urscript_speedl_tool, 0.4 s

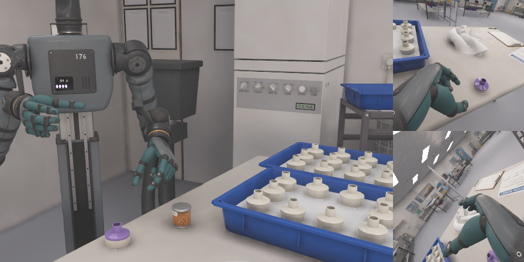R -277 158 862, 98 4 -18, -18 -2 -98, 96, tips 15 -12 123, 21 106 124, 4 106 125, -13 107 122, -28 104 102. L -132 361 951, -48 71 -52, -74 0 68, 25, tips 15 -19 124, 15 -75 125, 6 -44 74, -10 -40 66, -22 -39 60. Camera 1200, 0 23 97, 100 1 0

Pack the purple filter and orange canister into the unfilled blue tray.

speedl(in_tool([0.000, 0.000, 0.000, 0.00, 0.00, 0.00]), a=5) # right
rq_move(0) # right
set_thumb([0.000, 0.000, 0.000]) # right
set_index([0.000, 0.000, 0.000]) # right
set_middle([0.000, 0.000, 0.000]) # right
set_ring([0.000, 0.000, 0.000]) # right
set_little([0.000, 0.000, 0.000]) # right
speedl(in_tool([0.056, -0.033, 0.058, 0.03, 0.00, -0.03]), a=5) # left
rq_move(188) # left
set_thumb([0.000, 0.000, 0.000]) # left
set_index([0.000, 0.000, 0.000]) # left
set_middle([0.000, 0.000, 0.000]) # left
set_ring([0.000, 0.000, 0.000]) # left
set_little([0.000, 0.000, 0.000]) # left
